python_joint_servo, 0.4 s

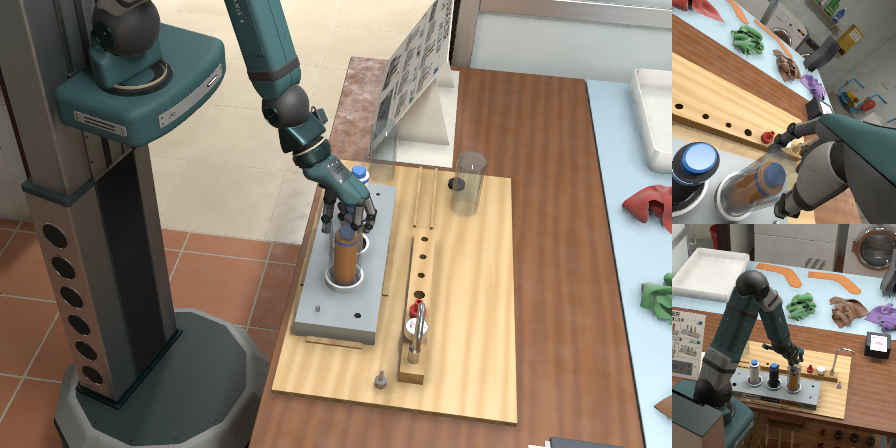R joints 9 27 133 -17 0, 514 -56 176, 0 0 -100, 99 -15 0, 23, tips -5 22 124, 35 76 126, 6 45 69. Torso joints 776. Base. Camera 923 -1009 1096, -31 68 -66, 90 43 3
arm.servo_j([0.156, 0.470, 2.320, -0.292, -0.005])
arm.gripper.move(0.023)
arm.move_thumb(-0.005, 0.022, 0.124)
arm.move_index(0.035, 0.076, 0.126)
arm.move_middle(0.006, 0.045, 0.069)
torso.move(0.776)
base.move(0.000, 0.000, 0.000)

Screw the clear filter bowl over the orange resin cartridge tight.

arm.servo_j([0.155, 0.469, 2.320, -0.291, -0.005])
arm.gripper.move(0.016)
arm.move_thumb(0.016, 0.034, 0.122)
arm.move_index(0.019, 0.063, 0.123)
